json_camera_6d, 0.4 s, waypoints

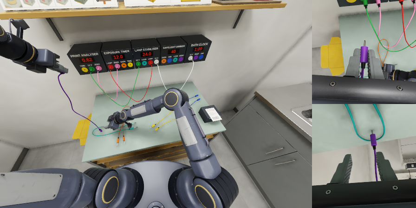R -341 142 732, -78 35 51, -8 77 -64, 42. L -412 -149 457, 0 8 100, 100 0 0, 12. Base. Head 0 50. Camera 740, 0 -64 -77
{"right": {"position": [-0.341, 0.142, 0.732], "rotation": [0.615, 0.541, 0.573, -0.080, 0.766, -0.638], "gripper": 0.042}, "left": {"position": [-0.412, -0.149, 0.457], "rotation": [0.003, -0.997, 0.082, 1.000, 0.003, 0.003], "gripper": 0.012}, "base": [0.000, 0.000, 0.000], "head": [0.000, 0.871]}

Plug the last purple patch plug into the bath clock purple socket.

{"right": {"position": [-0.341, 0.142, 0.732], "rotation": [0.615, 0.541, 0.573, -0.080, 0.766, -0.638], "gripper": 0.042}, "left": {"position": [-0.412, -0.147, 0.460], "rotation": [0.003, -0.997, 0.082, 1.000, 0.003, 0.003], "gripper": 0.000}, "base": [0.000, 0.000, 0.000], "head": [0.000, 0.871]}
